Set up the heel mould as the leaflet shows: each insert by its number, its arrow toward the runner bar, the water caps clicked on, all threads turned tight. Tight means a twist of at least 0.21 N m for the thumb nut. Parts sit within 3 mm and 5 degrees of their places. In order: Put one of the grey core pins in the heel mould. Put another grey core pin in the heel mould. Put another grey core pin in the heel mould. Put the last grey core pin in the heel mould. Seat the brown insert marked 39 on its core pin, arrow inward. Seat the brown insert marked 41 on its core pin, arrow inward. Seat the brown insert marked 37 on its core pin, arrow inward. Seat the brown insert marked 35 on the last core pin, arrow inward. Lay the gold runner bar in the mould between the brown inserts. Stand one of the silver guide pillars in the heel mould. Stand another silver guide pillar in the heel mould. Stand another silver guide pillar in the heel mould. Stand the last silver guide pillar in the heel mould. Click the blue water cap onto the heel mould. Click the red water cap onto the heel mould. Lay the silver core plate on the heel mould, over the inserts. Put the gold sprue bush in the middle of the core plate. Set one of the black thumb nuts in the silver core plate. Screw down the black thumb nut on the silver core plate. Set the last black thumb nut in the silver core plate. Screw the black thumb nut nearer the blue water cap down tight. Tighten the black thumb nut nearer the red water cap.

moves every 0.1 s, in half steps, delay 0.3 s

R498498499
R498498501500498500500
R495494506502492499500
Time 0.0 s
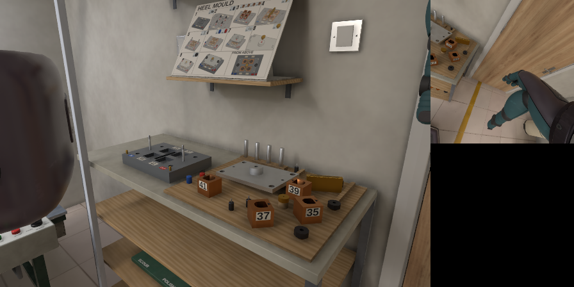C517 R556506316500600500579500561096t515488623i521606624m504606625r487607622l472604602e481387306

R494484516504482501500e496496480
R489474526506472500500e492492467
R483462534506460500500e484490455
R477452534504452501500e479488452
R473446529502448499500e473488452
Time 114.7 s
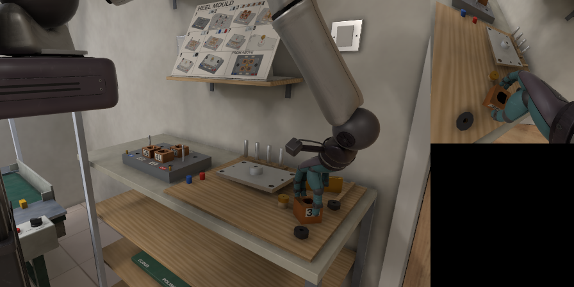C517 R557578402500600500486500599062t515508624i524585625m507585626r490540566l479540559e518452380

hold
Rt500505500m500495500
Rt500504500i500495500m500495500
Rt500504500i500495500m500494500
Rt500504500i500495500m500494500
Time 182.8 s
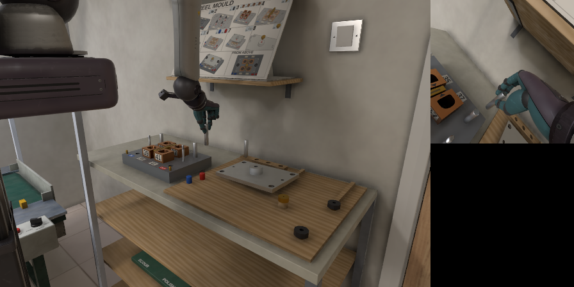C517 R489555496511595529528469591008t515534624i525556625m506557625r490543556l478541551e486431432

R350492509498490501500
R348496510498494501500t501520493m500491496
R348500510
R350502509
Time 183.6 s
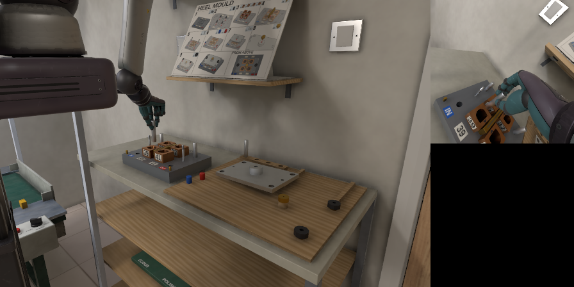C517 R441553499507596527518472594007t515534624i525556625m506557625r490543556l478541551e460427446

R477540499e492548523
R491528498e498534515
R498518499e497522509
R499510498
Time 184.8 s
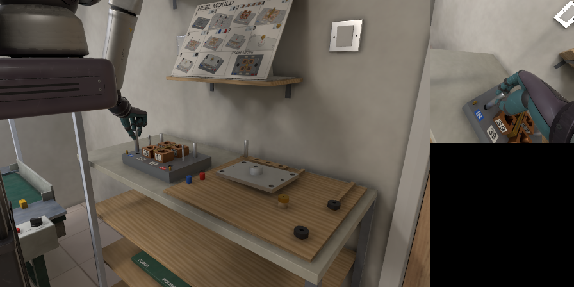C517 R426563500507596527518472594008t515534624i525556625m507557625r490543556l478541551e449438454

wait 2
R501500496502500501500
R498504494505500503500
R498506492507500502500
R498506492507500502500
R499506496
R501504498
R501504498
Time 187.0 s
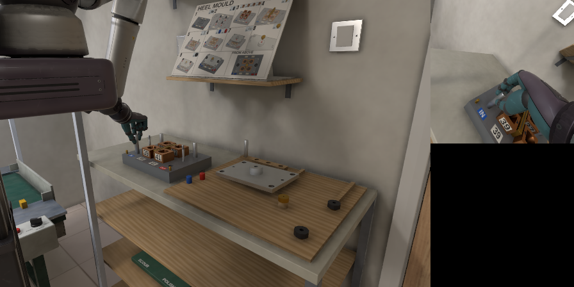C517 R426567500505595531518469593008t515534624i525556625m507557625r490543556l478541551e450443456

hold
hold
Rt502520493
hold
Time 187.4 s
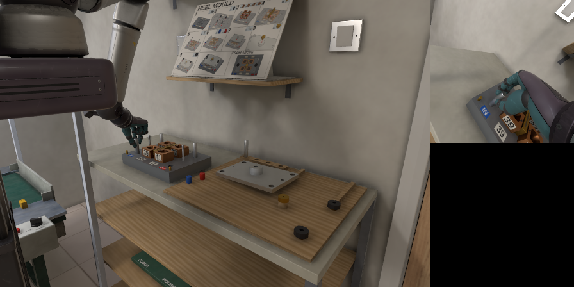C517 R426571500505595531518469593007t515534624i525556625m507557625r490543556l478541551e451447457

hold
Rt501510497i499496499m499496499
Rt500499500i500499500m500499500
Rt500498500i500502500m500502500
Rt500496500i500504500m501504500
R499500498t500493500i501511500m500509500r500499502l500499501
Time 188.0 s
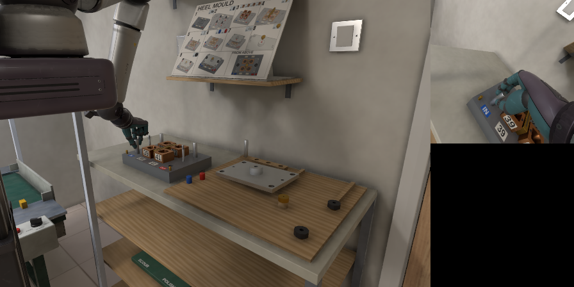C517 R426571500504595530519470593008t516534624i525556626m507558625r490543556l478541551e451447457

Rt500493500i500511500m500509500r500500504l501498505
Rt500497500i499507500m499506500r500499504l500499504
Ri498502500m499501500r500497504l500499503
Ri499499500r500498504l500499504
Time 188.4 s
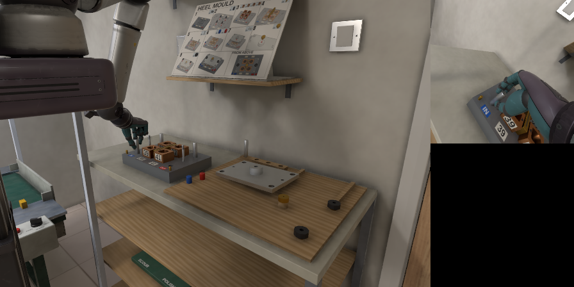C517 R426571500504595530519470594020t515528625i525563626m507564625r490542557l478541551e451447457

Rm500499500r500499505l501499504
Rl501500504
Rr500500502
R499482496r500500501
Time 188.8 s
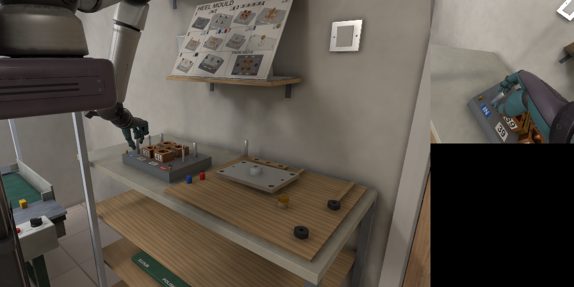C517 R426571500504595530519470594026t515526624i524567626m506567625r490540563l478539557e451447457

R499452496
R514428498502502499500
R541418498502506499500
R577432498502510499500
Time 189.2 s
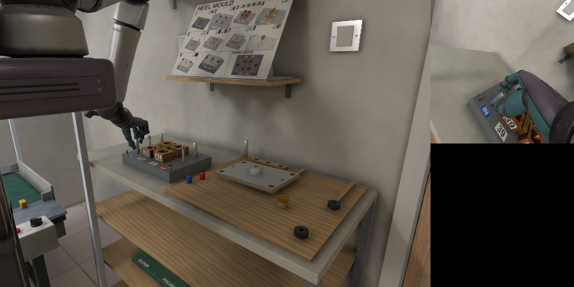C517 R426570500504595530519470594025t515526625i524567626m506567625r490540566l479539559e451447457

R610458498504516499500
R631484498504518499500
R639498498504520499500
R643502497503522497500
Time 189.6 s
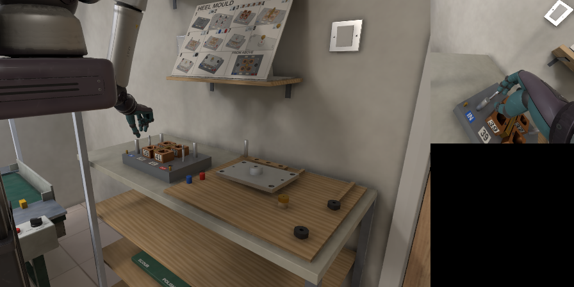C517 R433558500506595531522469592025t515526625i524567626m506567625r490540566l479539559e454436452

R643504497503522497500
R643504497505522496500
R646504498505522496500
R646504498505522496500
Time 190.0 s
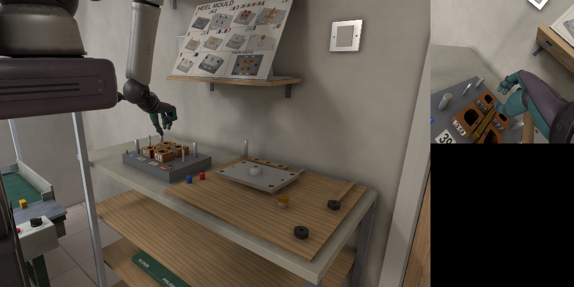C517 R456558501510594532532467589025t515526625i524567626m506567625r490540566l479539559e464434448

R646502498503522497500
R646502498503522497500
R643502497503520497500
R643504497503520497500
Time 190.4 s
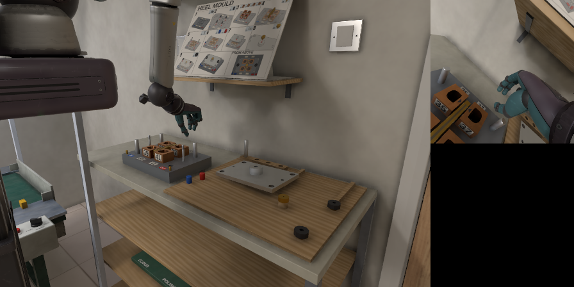C517 R480559502515593532542464584025t515526625i524567626m506567625r490540566l479539559e473435444

R643504497505522496500
R644502499505522496500
R644502499503522497500
R625512498503518497500
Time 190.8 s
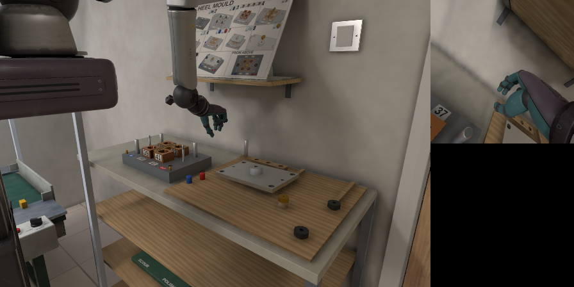C517 R503560502520593532550462578025t515526625i524567626m506567625r490540566l479539559e481437440

R587528499501514498500
R549534496501508498500
R522524498
hold
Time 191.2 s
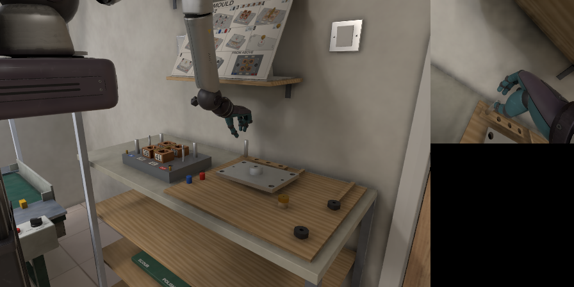C517 R525561503525592531558460571025t515526624i524567626m506567625r490540566l479539559e487441436

hold
hold
hold
R497518497t500499500i500501500m500502500
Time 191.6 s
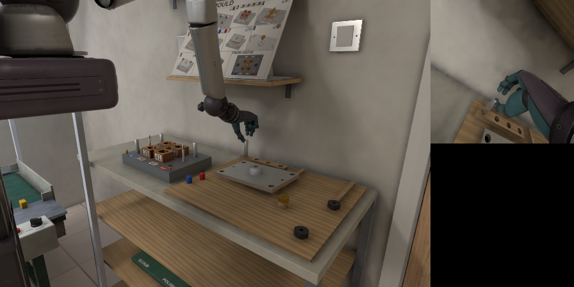C517 R530565503527591531560459569025t515526625i524567626m506567625r490540566l479539559e489447437

R497536497
R496544495
R499538496
R499522496
R499512496
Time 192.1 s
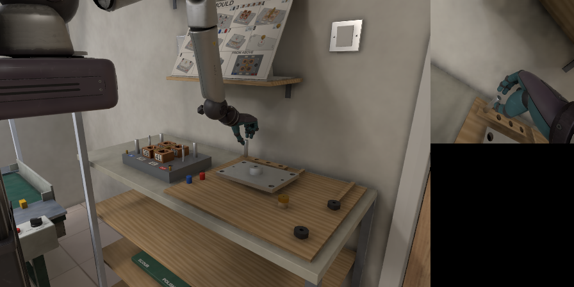C517 R529569503527591531560459569027t515526625i524568626m506568625r490540566l479539559e490449437

hold
hold
hold
R499498498t500506500i500494500m500494500
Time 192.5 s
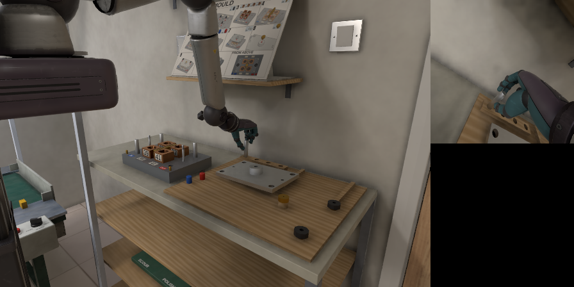C517 R529573503527591531560459569028t515526625i524568626m506569625r490540566l479539559e490454438

Rm500489500
Ri500494500m500493500
Rt500505500i500494500m500494500
Rt499505500
Rt500503499i499498499m500498499
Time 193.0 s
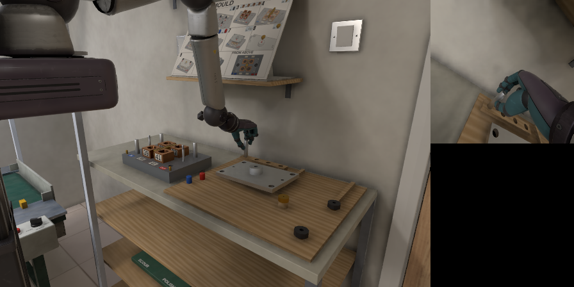C517 R529573503527591531560459569017t515530625i524563626m506561626r490540566l479539559e490454438

Rt501510496i499495497m500495497r500500498l500500498
Rt502516494i498492497m499492496r500500497
Rl501500497
Rt502518493i498492497m499492496r500500497
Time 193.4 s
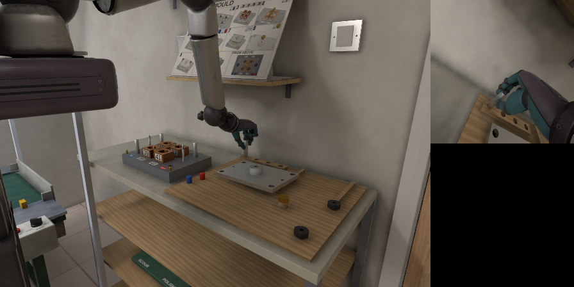C517 R529573503527591531560459569012t515532625i524559626m506559626r490540566l479539559e490454438

Rt502519493i498492497m500492496r500500497l501501497
Rt502520493i498491497m500491496
Rt501519493i499490496r500500497l500500498
Rl500500498
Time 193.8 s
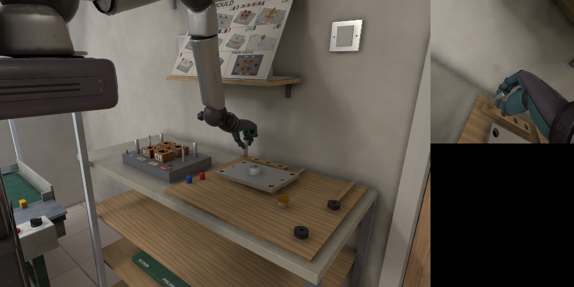C517 R529573503527591530560459569008t516534624i523558625m505558624r490540562l479539556e490454438

Rt500518493r500501497l500500498
R499492498
R499480498i498491497r500501498l500501498
R499470498
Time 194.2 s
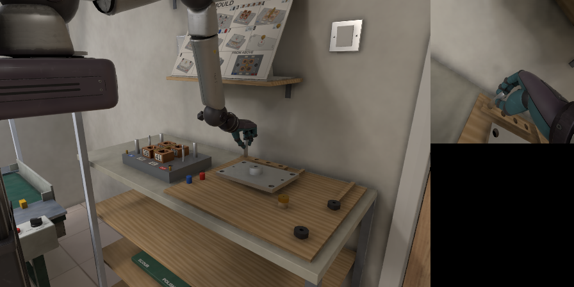C517 R529573503527591530560459569008t516535624i524558625m506557624r490540559l479540554e490454438

R499460496
R481460487r500501499l500501499
R451466469501496502500e497458489
R417474452499494502500e491456492
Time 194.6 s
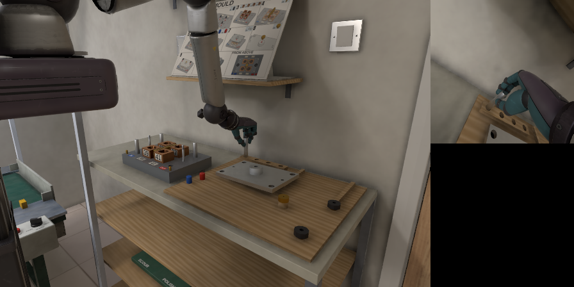C517 R529570503527591531560459569008t516535624i524558625m506557625r490541557l478541551e490452438

R394478438499494502500r499501499
R382480433497494503500
R377482432497492503500
R377482432496492501500
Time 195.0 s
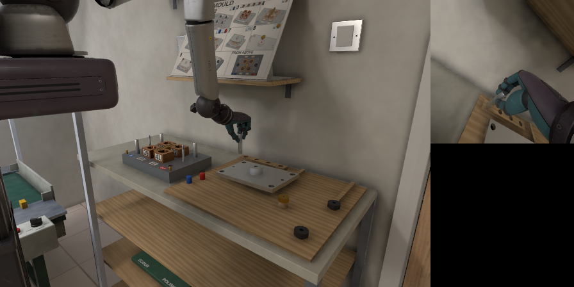C517 R521565498526592531559460570007t516535624i524557625m506557625r490542556l478542551e489445437

R375484431494492502500
R376486433494492502500
R374488433495490504500
R374490435495488504500
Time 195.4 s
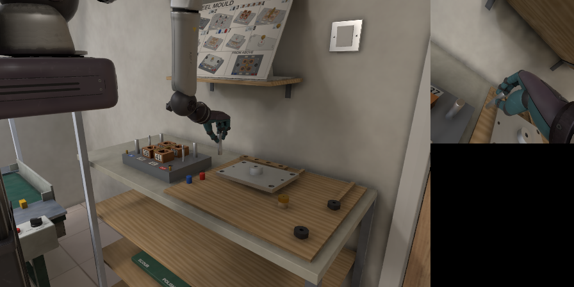C517 R502562487524592530556462573007t516535624i524557625m506557625r490543556l478542551e485439437

R373492438495488504500
R379496444494488502500
R392498453494490502500t499518493
R418502464494492502500
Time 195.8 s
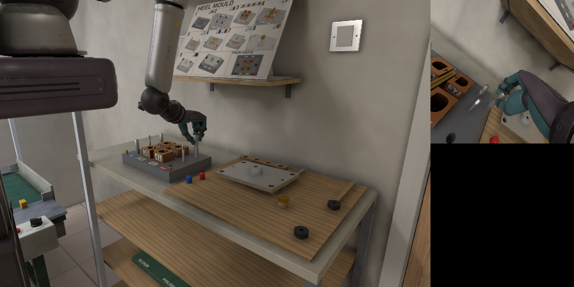C517 R482561476521594528553465577007t516535624i524557625m506557625r490543556l478542551e480437440

R449510476497494503500
R475514485
R489514493
R496510495
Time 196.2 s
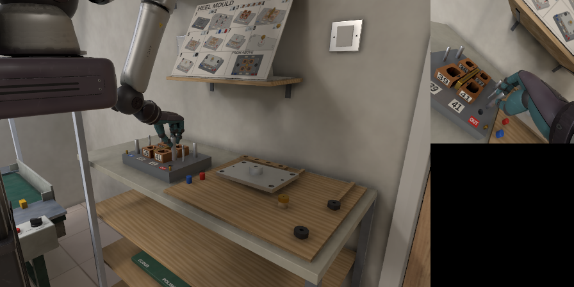C517 R465561469518595527549468581007t516535624i524557625m506557625r490543556l478542551e474439445

R499506498
hold
hold
hold
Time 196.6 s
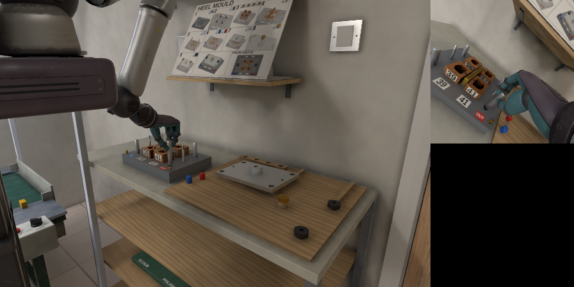C517 R463563468517595526548469582007t515535624i524557625m506557625r490543556l478542551e474442447

hold
hold
R499498496
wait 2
R497502497
R497506497502500499500
R497506497
R499506498
